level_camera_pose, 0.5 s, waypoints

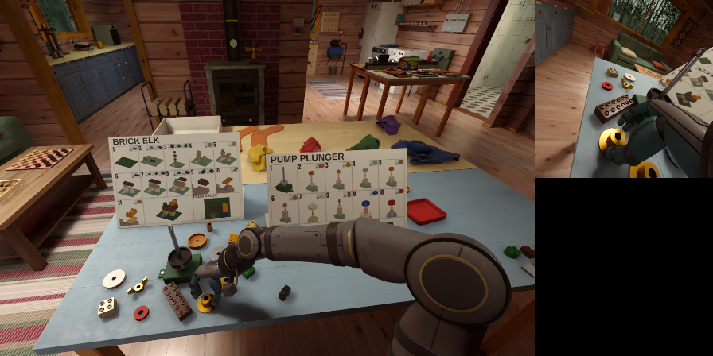R -147 550 303, -14 95 -27, -90 0 44, 35, tips 12 15 105, 20 64 106, 6 64 106. Base. Head -5 34. Camera 1357, 0 56 83, 100 0 0
R463637326486595473410500544035t500500500i500500500m500500500 B500500500 E500500

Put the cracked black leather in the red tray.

R457595333481595476423500564069t500484500i500516500m500516500 E501500
